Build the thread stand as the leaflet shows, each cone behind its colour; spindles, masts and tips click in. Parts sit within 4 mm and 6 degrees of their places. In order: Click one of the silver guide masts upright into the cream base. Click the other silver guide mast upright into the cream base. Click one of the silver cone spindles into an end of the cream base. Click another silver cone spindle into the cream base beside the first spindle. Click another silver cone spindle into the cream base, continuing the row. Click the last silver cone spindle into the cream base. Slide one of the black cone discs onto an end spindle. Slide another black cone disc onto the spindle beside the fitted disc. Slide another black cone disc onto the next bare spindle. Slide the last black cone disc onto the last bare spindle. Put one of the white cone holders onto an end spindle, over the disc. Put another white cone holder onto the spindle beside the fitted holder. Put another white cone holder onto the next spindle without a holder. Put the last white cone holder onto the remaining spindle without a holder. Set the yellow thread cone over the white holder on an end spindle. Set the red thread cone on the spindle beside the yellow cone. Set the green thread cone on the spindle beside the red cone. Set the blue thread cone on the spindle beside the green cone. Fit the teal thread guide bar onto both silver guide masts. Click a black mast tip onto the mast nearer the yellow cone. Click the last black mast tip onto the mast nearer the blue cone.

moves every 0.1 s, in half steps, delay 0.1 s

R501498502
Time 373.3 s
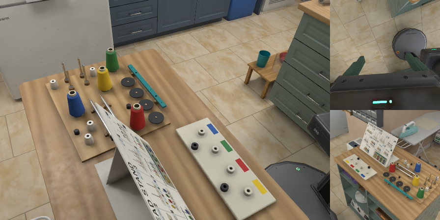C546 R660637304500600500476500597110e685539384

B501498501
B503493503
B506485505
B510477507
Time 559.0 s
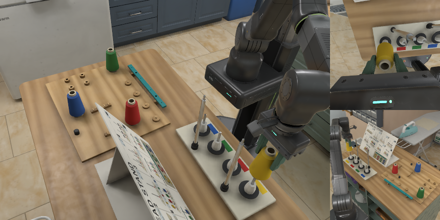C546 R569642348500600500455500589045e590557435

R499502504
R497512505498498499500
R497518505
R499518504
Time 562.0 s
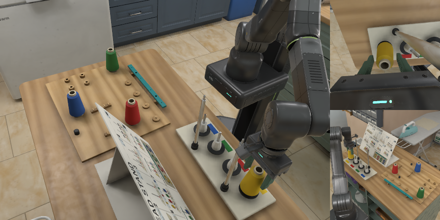C546 R568664349500600499455501589060e590562429

R500436508
R498412515
R490400523
R477398531500498500500
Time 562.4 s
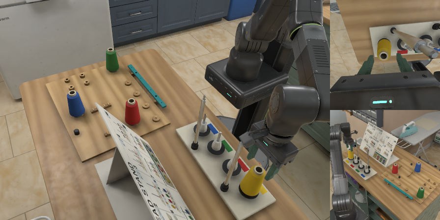C546 R568651350500600498455502589060e590558435

R462406542
R450416551
R437432559
R426448564502498499500
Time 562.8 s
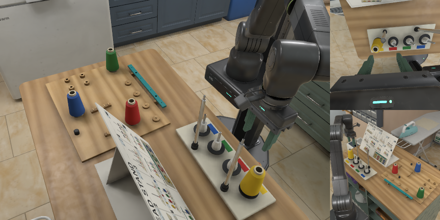C546 R560630358500600498454502589060e587550446

R418464566
R414476567501498502500
R413488567501498502500
R410496566500498500500
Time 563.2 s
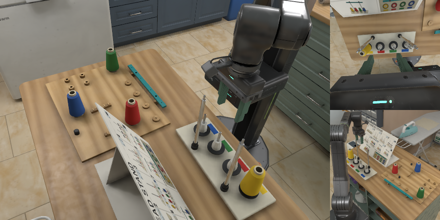C546 R543622372500600499452501588060e582546455

R410506566502498499500
R412512565
R412518565501498502500
R412524565
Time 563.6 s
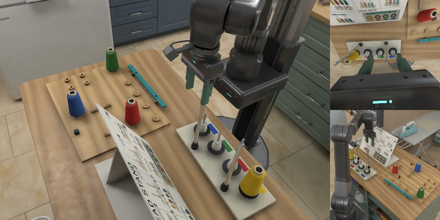C546 R523623387501600499451501587060e576545461

R413530563500498500500
R415534562
R417538560501498502500
R419544559
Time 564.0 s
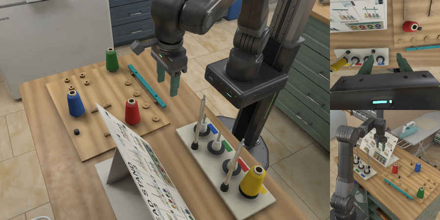C546 R503630400501600499450502587060e567546463

R422550556502498501500
R425558553
R432566547500498500500
R443570542
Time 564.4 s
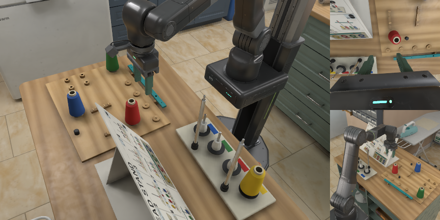C546 R486641413501600500449501586060e557550462

R464560528
R483544515
R495522505
hold
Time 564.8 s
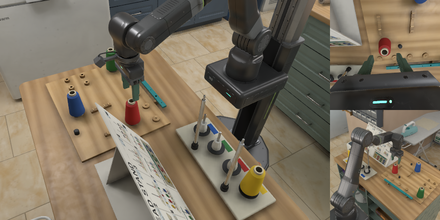C546 R477654419501600499448501586060e549554460

hold
hold
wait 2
R502498499
hold
